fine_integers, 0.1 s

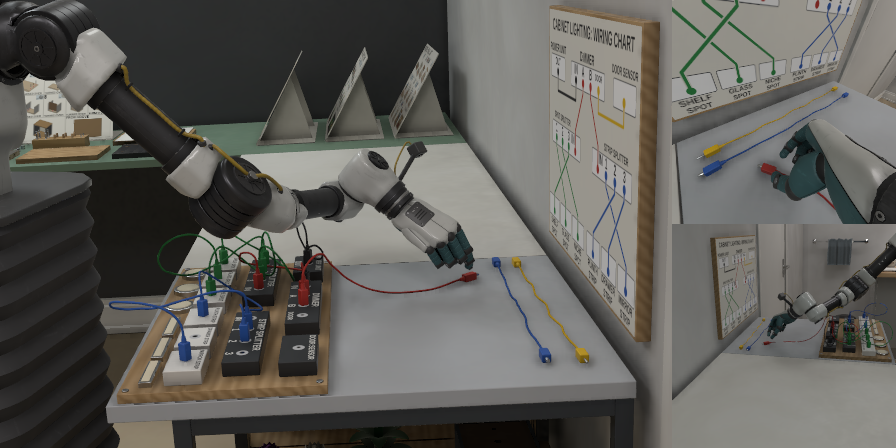R 381 -692 861, 41 -33 -85, -63 -78 0, 12, tips 15 28 124, 15 66 125, 6 43 74, -10 40 66, -21 39 59. Base. Camera -1225 -957 1363, 93 28 -25, 27 -96 -6
38131,-69192,86145,26908,-9567,7688,1154,1501,2797,12402,1537,6570,12508,640,4332,7421,-1011,4016,6595,-2140,3914,5930,0,0,0

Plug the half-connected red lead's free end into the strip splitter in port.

39107,-69786,83949,26879,-9578,7700,1192,1499,2807,12402,1525,6620,12547,630,4333,7371,-1014,4001,6613,-2115,3915,5942,8,-4,4
